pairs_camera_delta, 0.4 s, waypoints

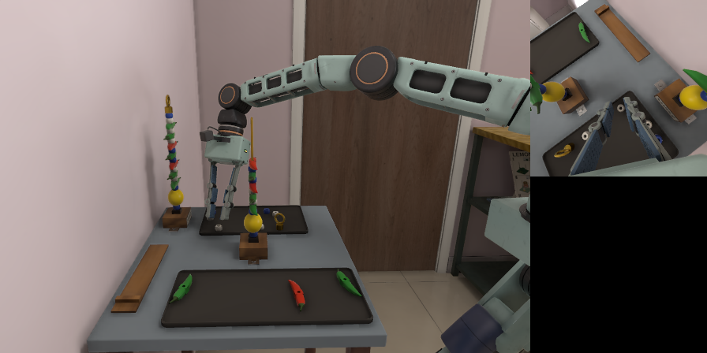R -114 83 901, -14 98 -10, -94 -10 33, 25. Camera 1170, 0 -95 -30

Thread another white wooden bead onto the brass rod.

position x=+0 y=+24 z=+8 rotation rx=+0.1 ry=+0.0 rz=+0.0
